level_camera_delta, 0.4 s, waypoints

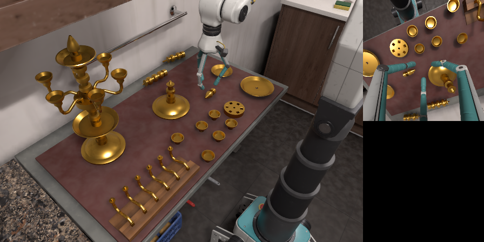R 100 622 834, 0 100 0, -100 0 4, 51, tips 0 -32 199, 27 16 200, -27 16 199. Base. Camera 791, 0 70 71, 100 -1 0

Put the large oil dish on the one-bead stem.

R530516519500509500517t500488500i510506500m490506500 B500500500
